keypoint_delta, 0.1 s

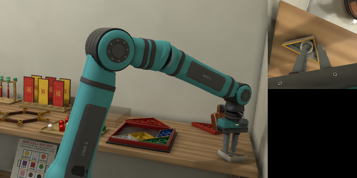R 403 421 1151, 0 100 0, -95 0 -32, 24. Camera 468, 1 18 98, 100 -7 0

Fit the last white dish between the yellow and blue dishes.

R499503500501501499501501499
